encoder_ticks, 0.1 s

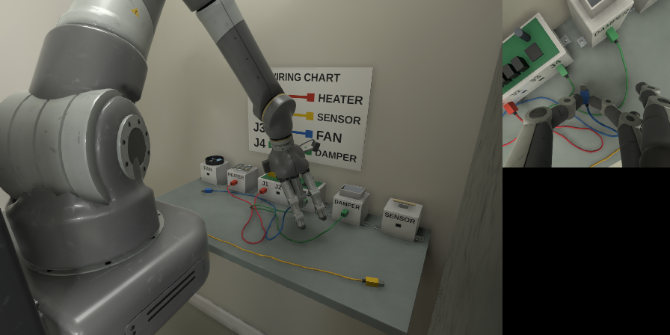R joints -26 39 -31 117 -140 -21 -70, 600 -37 84, 23 -13 -96, -68 -73 -6, 9, tips 0 -18 175, 30 95 176, 0 14 177, -30 95 176. Torso joints 875. Base. Camera -107 -310 467, 81 48 -35, 50 -87 -2
1750,2493,1697,3374,459,1808,1247,9,0,-18,175,30,95,176,0,14,177,-30,95,176,875,0,0,2048

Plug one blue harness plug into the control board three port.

1811,2467,1803,3398,437,1884,1079,0,0,8,162,30,95,177,0,-22,157,-30,95,177,875,0,0,2048
